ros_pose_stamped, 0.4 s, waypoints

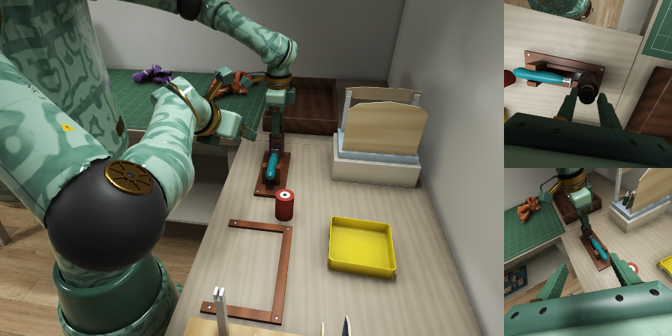R 385 -25 219, 47 63 -62, 80 -60 0, 75. L 520 156 120, 0 0 -100, 35 94 0, 35. Base. Camera 333 -662 580, 11 80 -58, 99 -15 -2
right_pose: {position: {x: 0.3852, y: -0.0247, z: 0.2193}, orientation: {x: -0.805, y: -0.402, z: -0.391, w: 0.195}}
right_gripper: {position: 0.0750}
left_pose: {position: {x: 0.5200, y: 0.1560, z: 0.1202}, orientation: {x: 0.180, y: 0.984, z: 0.000, w: 0.002}}
left_gripper: {position: 0.0353}
base: {forward: 0.0000, left: 0.0000, turn_left: 0.000}

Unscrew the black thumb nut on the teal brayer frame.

right_pose: {position: {x: 0.3853, y: -0.0250, z: 0.2193}, orientation: {x: -0.805, y: -0.401, z: -0.392, w: 0.196}}
left_pose: {position: {x: 0.5198, y: 0.1557, z: 0.1198}, orientation: {x: 0.447, y: 0.895, z: 0.000, w: 0.001}}
base: {forward: 0.0004, left: 0.0000, turn_left: 0.000}
